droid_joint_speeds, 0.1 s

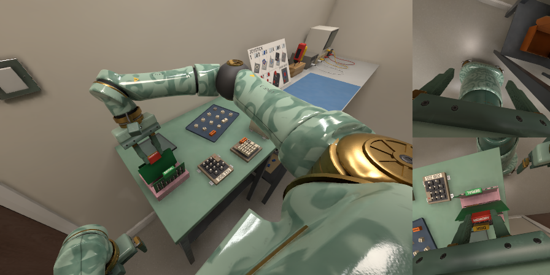R joints 97 29 -91 89 -123 126 -165, 468 -148 987, -28 -8 -96, -3 100 -7, 39. L joints 10 -4 -30 113 66 -158 97, 341 73 781, 0 0 -100, 0 -100 0, 110. Torso joints 318. Base. Head -44 44. Camera 134 -57 1357, 52 -50 -70, -69 -72 0

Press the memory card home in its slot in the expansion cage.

[0.47, 0.13, 0.02, -0.03, 0.21, 0.35, 0.00, 1.00, 0.00, 0.00, 0.00, -0.01, 0.00, 0.00, 0.00, 0.00, 0.000, 0.000, 0.000, 0.00, 0.00, 0.00]
